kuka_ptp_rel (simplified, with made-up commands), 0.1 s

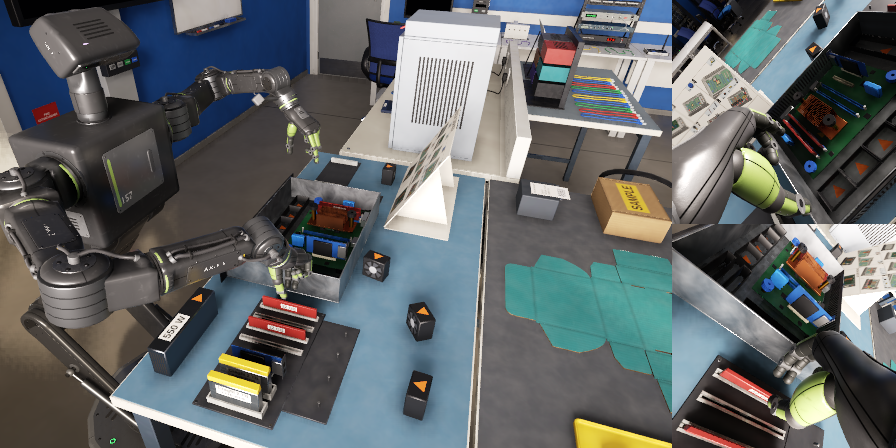R joints 91 34 -98 94 106 -51 -36, 481 -41 78, 8 -4 -100, 4 100 -4, 21, tips 15 28 124, 23 65 125, 6 64 125, -10 40 66, -22 39 59. L joints 93 104 -77 126 94 -66 8, 349 398 192, 0 0 -100, -96 26 0, 62, tips 15 2 125, 19 -97 126, 5 -54 107, -10 -40 66, -21 -39 60. Torso joints 418. Base. Camera 789 -716 745, -24 80 -56, 95 30 3

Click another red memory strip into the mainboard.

L: GRIP(96.0)
L: SET_index({index_x 1.4, index_y -0.3, index_z -0.3})
L: SET_middle({middle_x -0.2, middle_y -1.7, middle_z -1.6})
